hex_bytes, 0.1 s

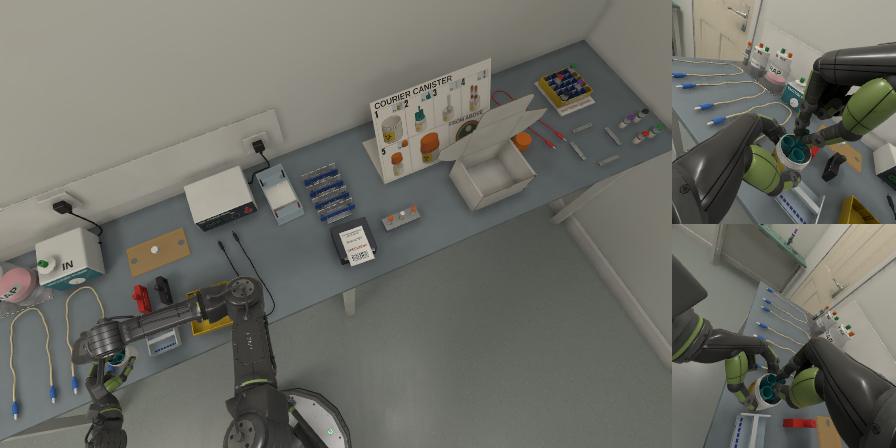R -640 1001 46, -6 100 0, -99 -6 -10, 0, tips 15 36 124, 16 53 126, 7 44 67, -10 42 59, -21 40 54. L -638 1060 43, 19 50 84, 98 -3 -20, 48, tips 16 -15 125, 24 -79 126, 6 -78 125, -10 -43 56, -22 -42 51. Base. Camera 1183, -4 93 38, 100 4 0

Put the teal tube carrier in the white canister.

7FF7FF81D800800800FFC800800800800800800800800800800800800800800800800800800800800800A7F800800800800800800800800800800800800800800800800800800
